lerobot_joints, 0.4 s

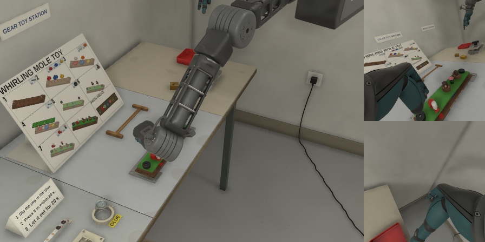R joints 81 17 -91 91 -125 87 -57, 560 25 200, -1 32 -95, 74 -64 -23, 72, tips 15 -12 123, 16 105 124, 6 44 75, -10 40 66. L joints -42 88 -51 42 51 86 58, 160 753 86, 26 -33 -91, -93 17 -32, 0, tips 21 -44 80, 17 -48 125, 6 -44 74, -10 -40 66. Torso joints 388. Base. Camera -514 1404 862, 52 -61 -59, -75 -66 1
{"right_j1.pos": 81.2, "right_j2.pos": 16.7, "right_j3.pos": -91.4, "right_j4.pos": 91.4, "right_j5.pos": -125.4, "right_j6.pos": 87.4, "right_j7.pos": -56.5, "right_grip.pos": 75, "right_thumb_x.pos": 15.1, "right_thumb_y.pos": -12.3, "right_thumb_z.pos": 123.0, "right_index_x.pos": 15.5, "right_index_y.pos": 105.5, "right_index_z.pos": 123.8, "right_middle_x.pos": 5.9, "right_middle_y.pos": 43.9, "right_middle_z.pos": 74.7, "right_ring_x.pos": -10.2, "right_ring_y.pos": 40.0, "right_ring_z.pos": 66.1, "left_j1.pos": -41.6, "left_j2.pos": 88.2, "left_j3.pos": -50.9, "left_j4.pos": 41.8, "left_j5.pos": 51.3, "left_j6.pos": 86.5, "left_j7.pos": 57.9, "left_grip.pos": 0, "left_thumb_x.pos": 20.9, "left_thumb_y.pos": -43.9, "left_thumb_z.pos": 80.3, "left_index_x.pos": 17.1, "left_index_y.pos": -48.2, "left_index_z.pos": 124.6, "left_middle_x.pos": 5.9, "left_middle_y.pos": -43.6, "left_middle_z.pos": 74.3, "left_ring_x.pos": -10.0, "left_ring_y.pos": -39.9, "left_ring_z.pos": 66.4, "t1.pos": 387.7, "forward.pos": 0.0, "left.pos": 0.0, "turn_left.pos": 0.0}

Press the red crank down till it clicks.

{"right_j1.pos": 81.2, "right_j2.pos": 16.7, "right_j3.pos": -91.4, "right_j4.pos": 91.3, "right_j5.pos": -125.4, "right_j6.pos": 87.4, "right_j7.pos": -56.5, "right_grip.pos": 75, "right_thumb_x.pos": 14.9, "right_thumb_y.pos": -12.0, "right_thumb_z.pos": 123.1, "right_index_x.pos": 15.7, "right_index_y.pos": 105.6, "right_index_z.pos": 124.2, "right_middle_x.pos": 5.9, "right_middle_y.pos": 43.9, "right_middle_z.pos": 74.6, "right_ring_x.pos": -10.2, "right_ring_y.pos": 40.2, "right_ring_z.pos": 66.5, "left_j1.pos": -48.3, "left_j2.pos": 101.6, "left_j3.pos": -63.7, "left_j4.pos": 53.6, "left_j5.pos": 70.2, "left_j6.pos": 94.6, "left_j7.pos": 53.2, "left_grip.pos": 0, "left_thumb_x.pos": 20.8, "left_thumb_y.pos": -44.0, "left_thumb_z.pos": 80.1, "left_index_x.pos": 16.5, "left_index_y.pos": -48.2, "left_index_z.pos": 124.8, "left_middle_x.pos": 5.9, "left_middle_y.pos": -43.5, "left_middle_z.pos": 74.5, "left_ring_x.pos": -10.0, "left_ring_y.pos": -39.9, "left_ring_z.pos": 66.3, "t1.pos": 387.6, "forward.pos": 0.1, "left.pos": 0.0, "turn_left.pos": 0.0}
